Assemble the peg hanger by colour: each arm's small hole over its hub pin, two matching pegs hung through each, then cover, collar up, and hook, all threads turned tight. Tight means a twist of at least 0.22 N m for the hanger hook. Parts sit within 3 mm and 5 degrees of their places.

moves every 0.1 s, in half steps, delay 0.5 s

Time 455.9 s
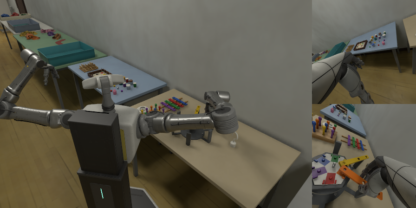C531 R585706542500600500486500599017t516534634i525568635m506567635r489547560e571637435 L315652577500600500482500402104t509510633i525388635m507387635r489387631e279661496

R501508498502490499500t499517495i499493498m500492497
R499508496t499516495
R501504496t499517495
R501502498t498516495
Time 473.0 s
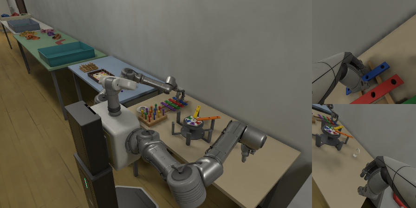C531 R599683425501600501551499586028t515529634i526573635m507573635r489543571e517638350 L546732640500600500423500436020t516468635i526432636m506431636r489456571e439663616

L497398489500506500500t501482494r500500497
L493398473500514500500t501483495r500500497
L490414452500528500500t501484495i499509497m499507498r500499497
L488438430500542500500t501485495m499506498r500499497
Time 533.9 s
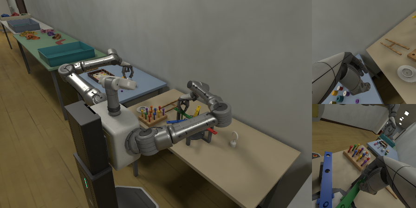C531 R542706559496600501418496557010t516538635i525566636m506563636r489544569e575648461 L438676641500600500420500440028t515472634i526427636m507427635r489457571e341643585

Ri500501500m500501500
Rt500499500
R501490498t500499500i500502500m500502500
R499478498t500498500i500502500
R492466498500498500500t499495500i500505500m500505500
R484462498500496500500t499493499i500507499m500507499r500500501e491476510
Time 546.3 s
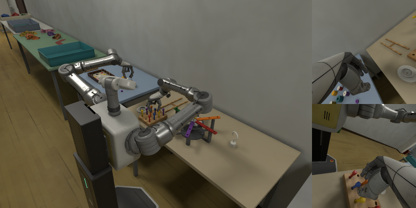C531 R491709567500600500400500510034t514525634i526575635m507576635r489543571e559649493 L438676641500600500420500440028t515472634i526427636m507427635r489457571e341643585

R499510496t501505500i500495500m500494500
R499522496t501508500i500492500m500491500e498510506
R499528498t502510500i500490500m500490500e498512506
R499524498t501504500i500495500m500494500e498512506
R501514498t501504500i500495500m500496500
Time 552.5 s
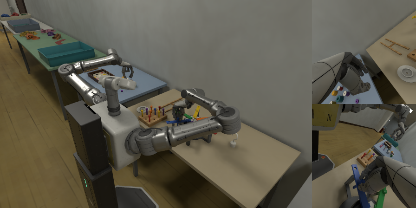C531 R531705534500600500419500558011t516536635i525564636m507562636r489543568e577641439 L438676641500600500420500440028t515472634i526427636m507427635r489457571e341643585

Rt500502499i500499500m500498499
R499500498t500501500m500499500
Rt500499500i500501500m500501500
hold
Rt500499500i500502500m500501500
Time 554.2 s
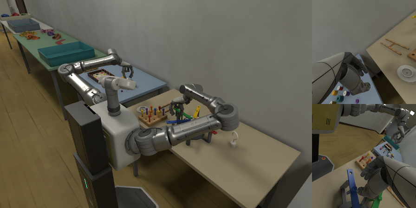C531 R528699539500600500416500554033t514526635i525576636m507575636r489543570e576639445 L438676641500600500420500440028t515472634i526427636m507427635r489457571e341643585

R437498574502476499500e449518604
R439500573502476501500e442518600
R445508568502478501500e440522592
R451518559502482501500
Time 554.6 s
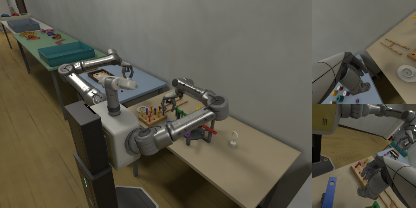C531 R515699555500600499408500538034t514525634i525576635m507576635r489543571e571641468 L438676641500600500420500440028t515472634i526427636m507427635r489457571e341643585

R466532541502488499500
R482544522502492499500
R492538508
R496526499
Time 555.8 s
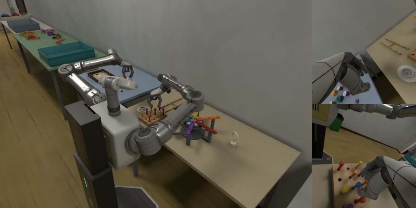C531 R493709583500600500400500509034t514525634i525576635m507576635r489543571e551653503 L438676641500600500420500440028t515472634i526427636m507427635r489457571e341643585

R499524498i500494500m500494500
R501514496t501504500i500495500m500495500
Rt500502500i500499500m500499500
R499498498t500505498i499497499m500497498r500501498
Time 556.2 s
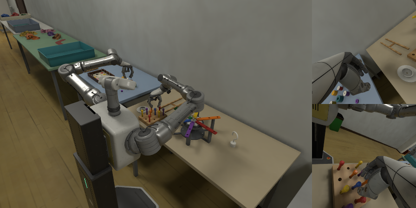C531 R493711583500600500400500509030t515528634i525575635m507575636r489543571e551654503 L438676641500600500420500440028t515472634i526427636m507427635r489457571e341643585

R499498498m500498499r500500497
Rt500503500i500499500m500499500
Rt500501501i500499500m500499500
hold
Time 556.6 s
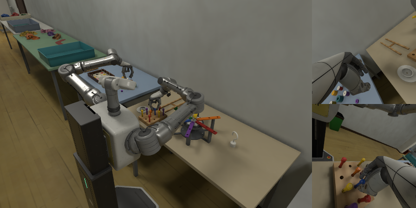C531 R493716583500600500400500509013t516536634i526566636m507565636r489543571e551656503 L438676641500600500420500440028t515472634i526427636m507427635r489457571e341643585

Rt500502500m499499500
Rt501504499i499499500
Rt501505499
hold
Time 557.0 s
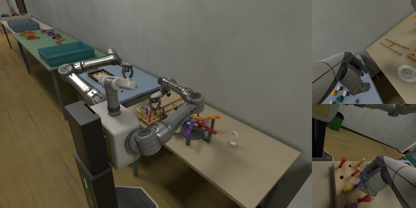C531 R493716583500600500400500509011t516537634i525565635m507564635r489543569e551656504 L438676641500600500420500440028t515472634i526427636m507427635r489457571e341643585

hold
hold
hold
R499488498
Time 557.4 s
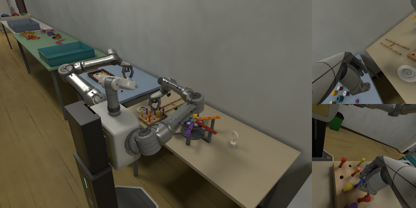C531 R493716583500600500400500509011t516537635i525565636m506564636r489543568e551656504 L438676641500600500420500440028t515472634i526427636m507427635r489457571e341643585

R499472498
R501446496
R501424496e492462500
R502406494e488448497
R504398486500502500500e492446492
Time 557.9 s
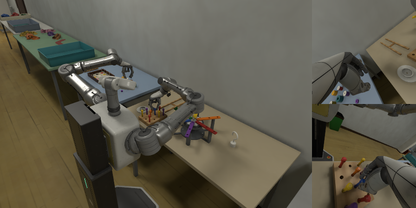C531 R493716583500600500400500509010t516538635i525566636m506565636r489543568e551656504 L438676641500600500420500440028t515472634i526427636m507427635r489457571e341643585

R513408468500508500500e512452470
R523428446500514500500e532460449
R534456420499518502500e550466422
R542478406499522502500e559474402
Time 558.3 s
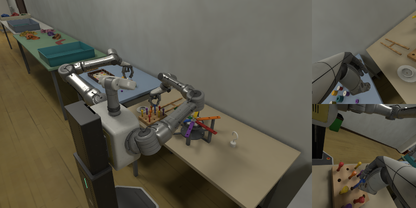C531 R493705583500600500400500509011t516538635i525566636m506565636r489543568e551651503 L438676641500600500420500440028t515472634i526427636m507427635r489457571e341643585

R546492398498524499500e559478389
R546500396498524499500e549478387
R544500398498524501500e542482383
R541498401499524502500e532488387
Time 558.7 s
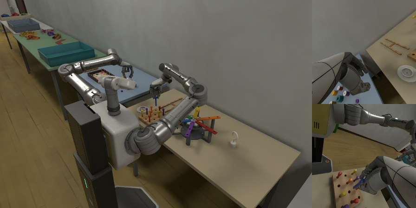C531 R496686576501600501401500515011t516538635i525566636m506565636r489543568e554639495 L438676641500600500420500440028t515472634i526427636m507427635r489457571e341643585

R537502415498520499500e522492400
R530504434498516499500e512496425
R517508461498510501500e507502456
R507514481
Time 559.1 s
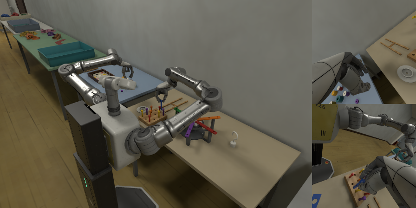C531 R506683555501600501405500532011t516538635i525566636m506565636r489543568e567633471 L438676641500600500420500440028t515472634i526427636m507427635r489457571e341643585

R502512492
R501504496500500500500
hold
hold
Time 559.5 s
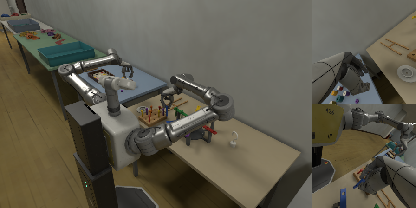C531 R514684537500600501412500547011t516538635i525566636m506565636r489543568e572630448 L438676641500600500420500440028t515472634i526427636m507427635r489457571e341643585

R506504487
R512510478498500501500
R511512480
R506512487
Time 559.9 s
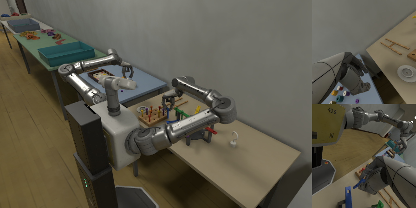C531 R515686535500600500412500548011t516538635i525566636m506565636r489543568e573631445 L438676641500600500420500440028t515472634i526427636m507427635r489457571e341643585

R502508492
R501504496
R499506498
R499508498
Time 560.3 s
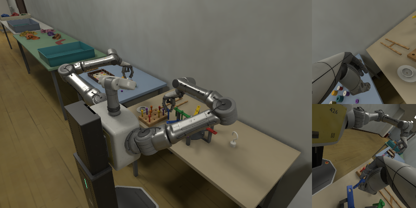C531 R516687533499600499413500549010t516538635i525566636m506565636r489543568e573632443 L438676641500600500420500440028t515472634i526427636m507427635r489457571e341643585

R501514496
R501520496
R499530498e503510505
R499540498e504514507
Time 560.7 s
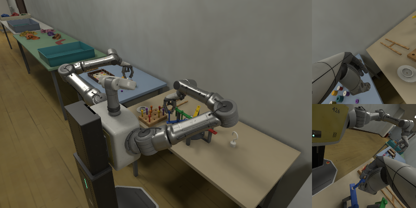C531 R517689532499600499413500548010t516538635i525566636m506565636r489543568e574634442 L438676641500600500420500440028t515472634i526427636m507427635r489457571e341643585

R499544496e507520506
R499542496e507520506
R499532496e505516505
R499522498e505514505
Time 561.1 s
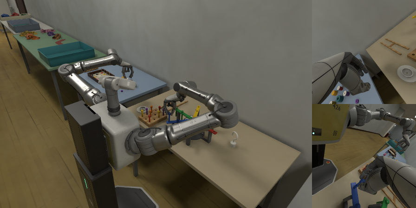C531 R517693531499600499413500548010t516538635i525566636m506565636r489543568e575635442 L438676641500600500420500440028t515472634i526427636m507427635r489457571e341643585

R501512498e503508505
R501506498e501504502
Re499502502
hold
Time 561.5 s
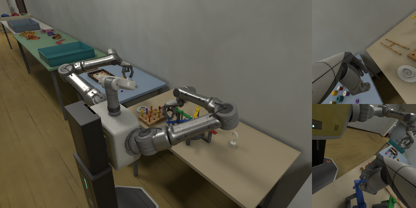C531 R517702531499600499413500548010t516538635i525566636m506565636r489543568e576639443 L438676641500600500420500440028t515472634i526427636m507427635r489457571e341643585

hold
hold
R499500498t500501500i500499500
Rt500499500i500499500m500499500
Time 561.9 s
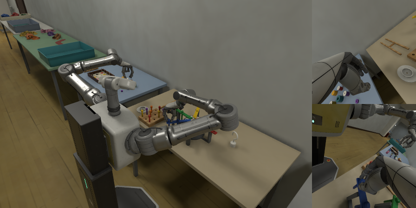C531 R517706531499600499412500548010t516538635i525566636m506565636r489543568e576640444 L438676641500600500420500440028t515472634i526427636m507427635r489457571e341643585

R501500496i500501500m500501500
R501498496
R499490498t500499500i500502500m500502500
R499480498i500502500m500502500
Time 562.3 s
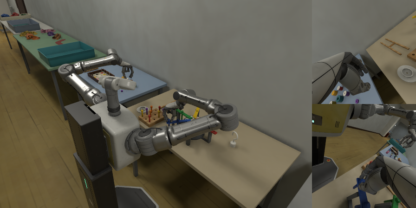C531 R517706531499600499413500548011t516538635i525566636m506565636r489543568e576640444 L438676641500600500420500440028t515472634i526427636m507427635r489457571e341643585

R499468502t499495500i500505500m500505500
R498462508500498500500t499492500i500507500m500507500r500500502
R493474525500492500500t498490499i500508499m501509499
R492490545500488500500t499493499i500505499m501506499r500500502e495504559
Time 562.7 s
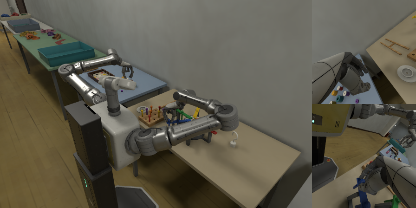C531 R517706531499600499413500548013t516537635i525567636m506566636r489543568e576640444 L438676641500600500420500440028t515472634i526427636m507427635r489457571e341643585

R490496568500484500500i500502500m501502500e490514584
R486498583502480501500r500500501e484522599
R484500591502478501500e475524607
R483498593502478499500e467524609
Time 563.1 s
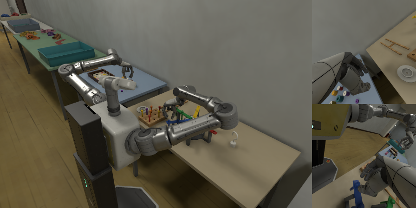C531 R516699533499600499412500547026t515531635i525573636m506572636r489543569e575638444 L438676641500600500420500440028t515472634i526427636m507427635r489457571e341643585

R483498593502478499500e458526609
R484500591502478499500e451526605
R486508585502480499500e448524596
R487518571502482499500
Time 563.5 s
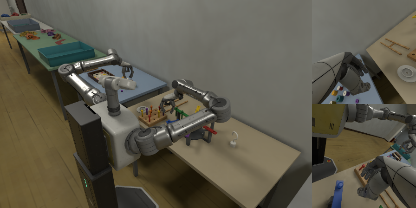C531 R514699549499600499406499535034t514526634i525576636m507576636r489543571e573641461 L438676641500600500420500440028t515472634i526427636m507427635r489457571e341643585

R491534549503488497500
R496544530503492497500
R499538510
R499524502
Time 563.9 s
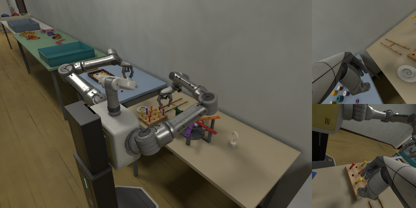C531 R510699570499600499402499518034t514526634i525576636m507576636r489543571e564646485 L438676641500600500420500440028t515472634i526427636m507427635r489457571e341643585

R501510498
hold
R499498496
hold
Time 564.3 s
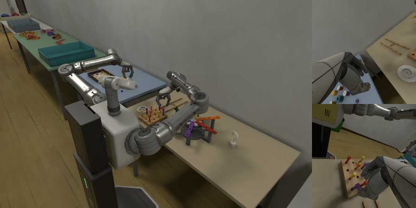C531 R509707581500600499400500509034t514526634i525576636m507576636r489543571e556653498 L438676641500600500420500440028t515472634i526427636m507427635r489457571e341643585

R501500496t500501500i501497500m500498500
R501510498t501505500i501494500m500494500
R499522498t501508501i500491500m500491500
R499526498t502510501m500494500
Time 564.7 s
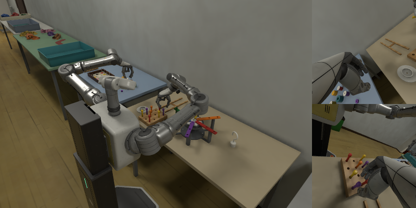C531 R509709581500600500400500509034t514526634i525576636m507576636r489543571e556655498 L438676641500600500420500440028t515472634i526427636m507427635r489457571e341643585

R499524498t501504500i500493500m500494500e497510503
R499514496t501505500i500495500m500495500
Rt500504499i500497499m500498499
R501498498t501507498i499497498m500498498r500501498
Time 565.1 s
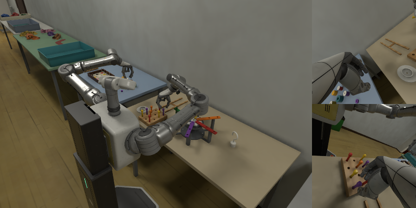C531 R509711581500600500400500510027t515528634i526572636m507572636r489543571e556656498 L438676641500600500420500440028t515472634i526427636m507427635r489457571e341643585

Rt501507498i499497499m500497499r500500497
Rt500503500i499499500m499499500
Rt500501500
Rt500501500m499499500
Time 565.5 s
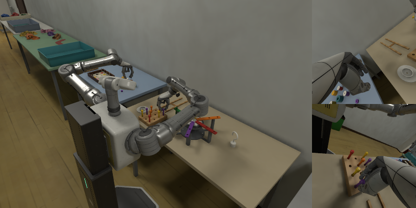C531 R509716581500600500400500510012t516536635i526564636m507564636r489543571e556658499 L438676641500600500420500440028t515472634i526427636m507427635r489457571e341643585

Rt500502500
Rm501498500
Rt501504500
hold
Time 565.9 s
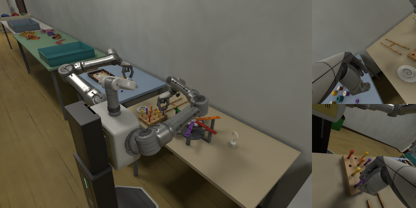C531 R509716581500600500400500510011t516537635i525564636m507564635r489543568e556658499 L438676641500600500420500440028t515472634i526427636m507427635r489457571e341643585

hold
hold
hold
R499488496
R499472496
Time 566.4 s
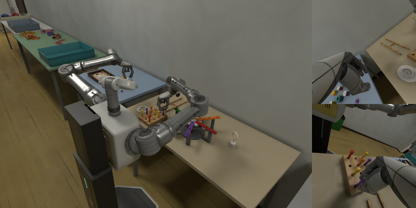C531 R509716581500600500400500510011t516537635i525564636m507564636r489543568e556658499 L438676641500600500420500440028t515472634i526427636m507427635r489457571e341643585

R499448498
R501426498e491464502
R502406494e490452497
R506398487499504502500e494448492
R514408471499510502500e510454472
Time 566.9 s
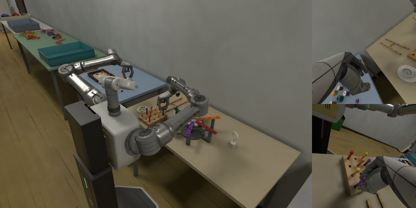C531 R509714581500600500400500510011t516537636i525565636m507564636r489543568e556657498 L438676641500600500420500440028t515472634i526427636m507427635r489457571e341643585

R525426453500516500500e526458449
R538454429500522500500e544466421
R548478412500528500500e555476397
R555492403499532502500e554482384
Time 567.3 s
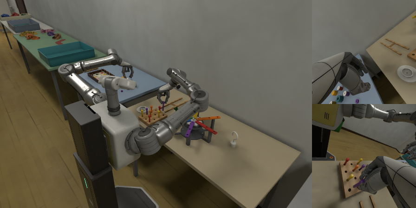C531 R509697581500600500401500510011t516537636i525564636m507564636r489543568e555649498 L438676641500600500420500440028t515472634i526427636m507427635r489457571e341643585

R553498402499532502500e544484381
R553500402498532501500e534484379
R553500402498532499500
R553498402500532500500
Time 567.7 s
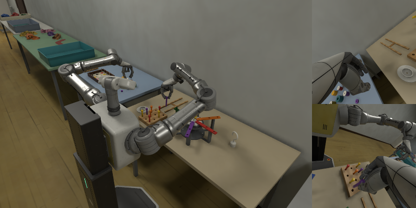C531 R516684569500600501403500524011t516537636i525564636m507564636r489543568e561639485 L438676641500600500420500440028t515472634i526427636m507427635r489457571e341643585

R553498402500532500500
R552498404498530501500e497492381
R551500410498528501500e488492389
R541500424498524499500
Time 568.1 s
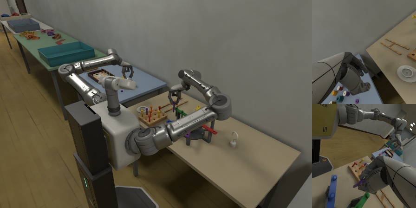C531 R528683548500600500412500547011t516537636i525564636m507564636r489543568e572635458 L438676641500600500420500440028t515472634i526427636m507427635r489457571e341643585

R532502440498520499500
R520508464498512499500
R509514484
R502510494500502500500
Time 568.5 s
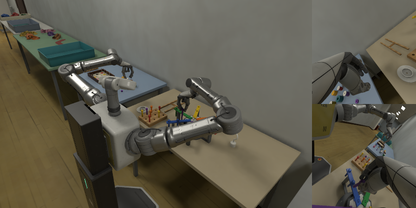C531 R540683527499600501426499567011t516537636i525564636m507564636r489543568e574633429 L438676641500600500420500440028t515472634i526427636m507427635r489457571e341643585

hold
hold
R507504483
R515510473498498499500
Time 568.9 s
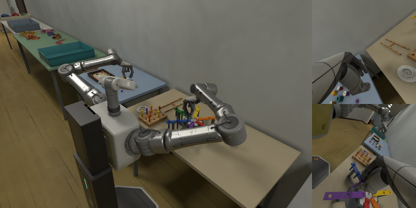C531 R546685516500600500435500576011t516537636i525564636m507564636r489543568e571634413 L438676641500600500420500440028t515472634i526427636m507427635r489457571e341643585

R513514474496498499500
R509514482
R503508490499500498500
R499504496
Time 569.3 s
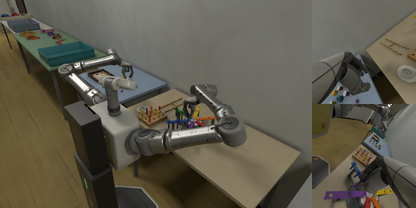C531 R546686516500600500435500576011t516537636i525564636m507564636r489543568e571634412 L438676641500600500420500440028t515472634i526427636m507427635r489457571e341643585

R499504498
R501508498
R501514498
R499520498
